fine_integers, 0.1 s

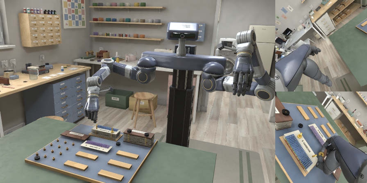R 435 -382 922, 1 0 -100, 91 42 0, 5, tips 18 33 106, 19 60 107, 6 45 63, -10 43 56, -22 42 50. L 443 322 1212, 0 0 -100, -100 0 0, 96, tips 15 12 123, 21 -106 124, 4 -106 125, -13 -107 122, -28 -104 102. Base. Camera 1509 271 1482, -90 -34 -29, -36 93 3
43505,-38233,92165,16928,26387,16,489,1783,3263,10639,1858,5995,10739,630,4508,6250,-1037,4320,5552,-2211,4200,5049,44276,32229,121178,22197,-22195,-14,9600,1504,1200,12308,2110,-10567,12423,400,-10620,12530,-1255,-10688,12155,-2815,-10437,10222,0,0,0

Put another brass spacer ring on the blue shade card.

43263,-38019,92165,16671,26590,25,0,1869,4332,10066,2038,4918,10164,633,4430,6302,-1059,4349,5543,-2142,4114,5093,44262,32220,121177,22196,-22192,-11,9600,1504,1200,12308,2110,-10567,12423,400,-10620,12530,-1255,-10688,12155,-2815,-10437,10222,-3,-2,0
